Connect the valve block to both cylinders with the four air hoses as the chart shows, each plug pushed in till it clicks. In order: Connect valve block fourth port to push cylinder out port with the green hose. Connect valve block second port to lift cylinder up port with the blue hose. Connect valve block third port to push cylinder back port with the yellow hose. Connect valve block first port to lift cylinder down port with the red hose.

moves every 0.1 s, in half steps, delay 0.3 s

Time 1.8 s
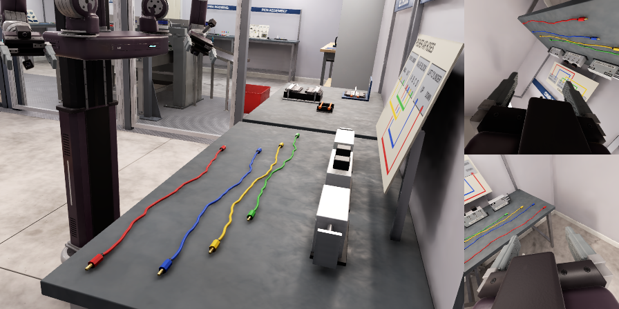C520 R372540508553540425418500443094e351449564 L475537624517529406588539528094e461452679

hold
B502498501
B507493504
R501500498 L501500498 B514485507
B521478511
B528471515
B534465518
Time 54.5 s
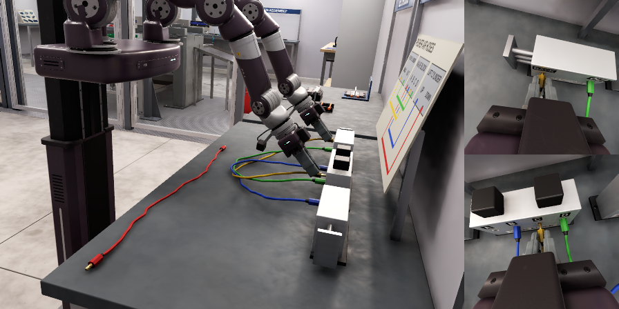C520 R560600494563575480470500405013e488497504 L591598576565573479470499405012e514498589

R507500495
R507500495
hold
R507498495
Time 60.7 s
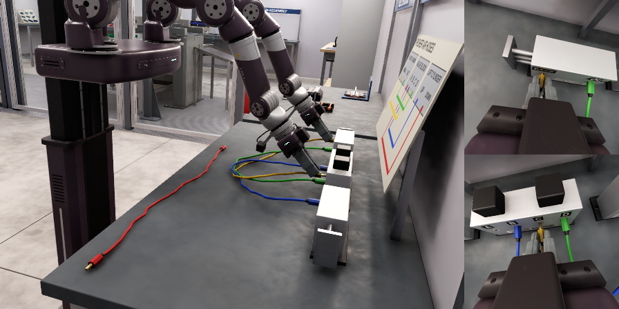C520 R561600495564574480470500405013e488497505 L591598576565573479470499405012e514498589

R496494498
hold
hold
R501498498
R504498497
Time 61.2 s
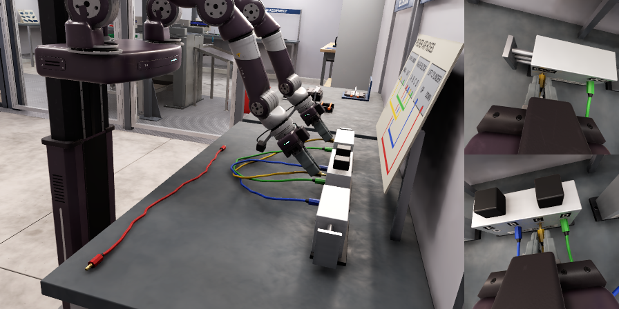C520 R560600495564574480470500405013e488497505 L591598576564574479470499405012e514498589

R504498495
R504498495
hold
hold
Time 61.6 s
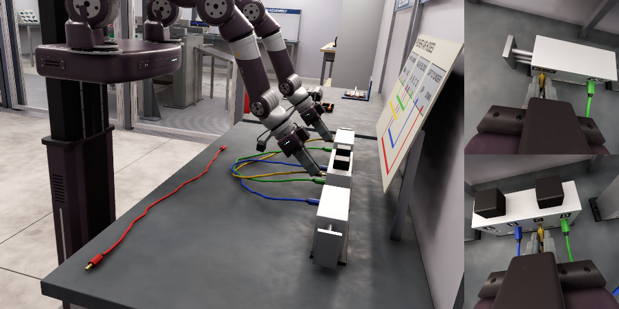C520 R561600494564574480470500405013e488497505 L591598576564574479470499405012e514498589

hold
R504498495
R509498495
R512498494
R512498493
R512498494
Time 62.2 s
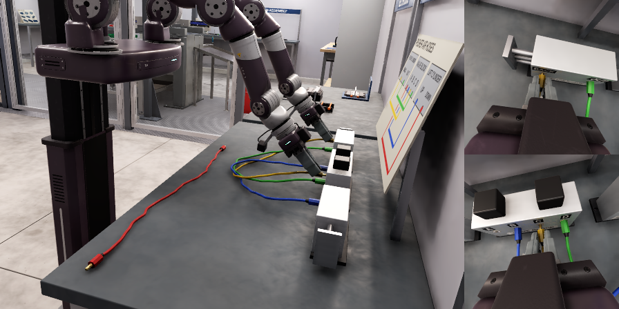C520 R562600494564574480470500405013e488497504 L591598576564574479470499405012e514498589

hold
hold
R510498494 L511496496
R515498492499500497500 L513496495
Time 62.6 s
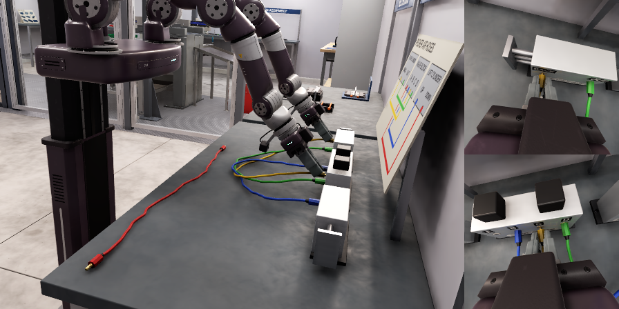C520 R563600494564574480470500405013e489497504 L591598576565574479470499405012e514498589

R518496491 L517496493
R522496491500502496500 L521496492500500496500
R525496490 L524496492
R528496489 L529496490
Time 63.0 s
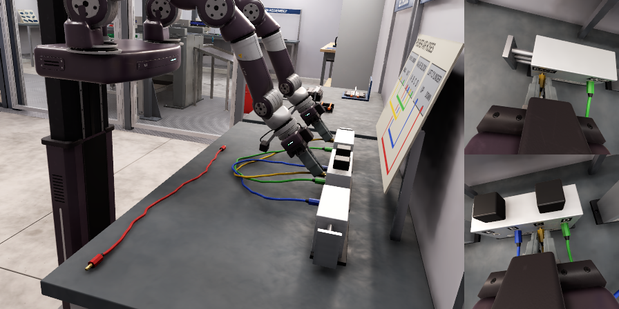C520 R563600494564574480471500404013e489498504 L591598576564574479470499405012e515498589

R530496488 L532496489
R530498488 L529496490
L527496491
L526496492
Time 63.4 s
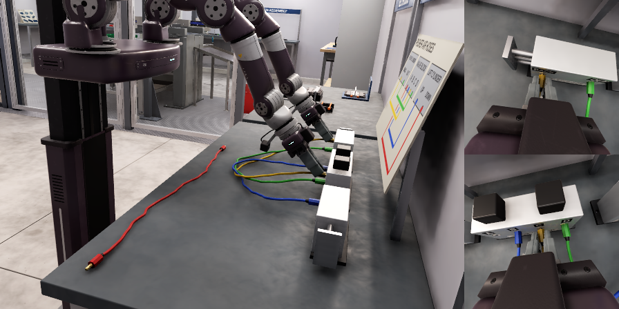C520 R564600494564575480470500405013e490498504 L592598575564574479470500405013e516499588

R515498492498500495500 L516496494
R504498495 L504496497
R496498498499500497500 L497496501499500497500
R492498498 L493498501
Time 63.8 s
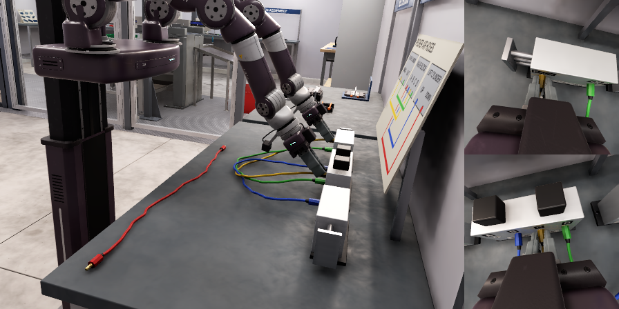C520 R564600494563575480470500405013e490498504 L592598575564574479470499405012e516499588

R492500498 L493498501
hold
hold
R492498498499502502523 L493496501500500500523
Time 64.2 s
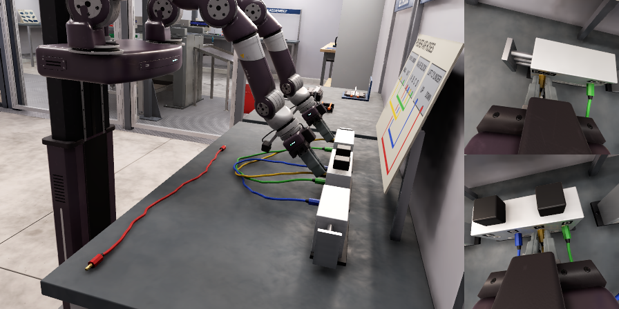C520 R564600494564574480470500405013e489497504 L592598575565573479469499405012e515498589

R491496500 L491496500
R491494500 L491492500
R492494498 L493492501502498501500
R491490500500502500500 L493488501502496501500
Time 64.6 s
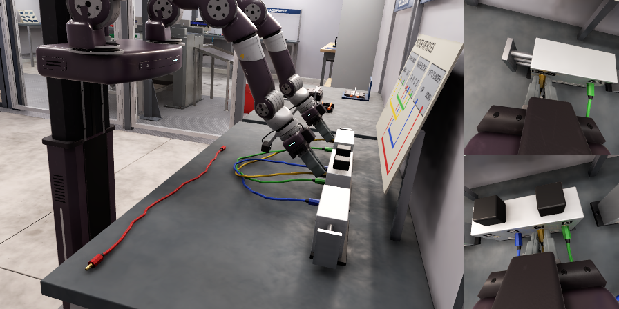C520 R564600494564574480470500405018e489497504 L592598576565573479469499405024e515498589

R487482500500506500500 L488480501500494500500
R469464496501514498500 L471464506500488500500
R444452487500522500500 L455450510500480500500
R424458464500530500500 L440456505500472500500
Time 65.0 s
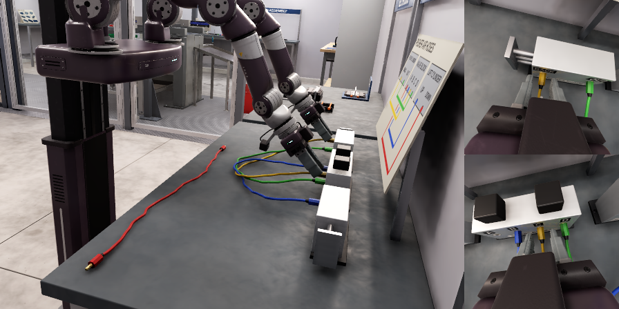C520 R562598494564574479468500405036e488494505 L591596576565573480471500404035e513495589

R410474442500534500500 L429474499502468501500
R405488430500536500500 L427488494502466501500
R405494426500536500500 L429492495502466501500
R407498425500536500500 L431496496502468501500
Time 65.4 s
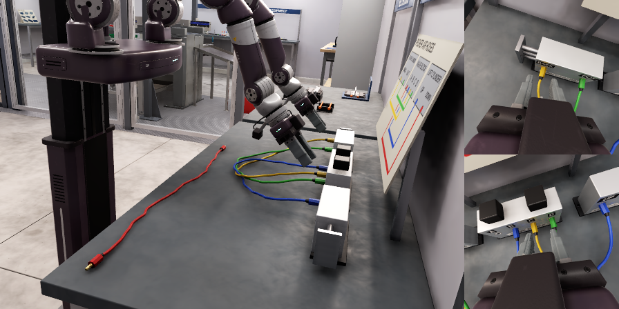C520 R551590490560574469453500412036e485483506 L581588578567573490487499401035e504486585

R407498425499536502500 L430498498502468501500
R405498426499536502500 L428500497502468501500
R405500426499534502500 L428498497500468500500
R405502426498534499500 L431500496500468500500
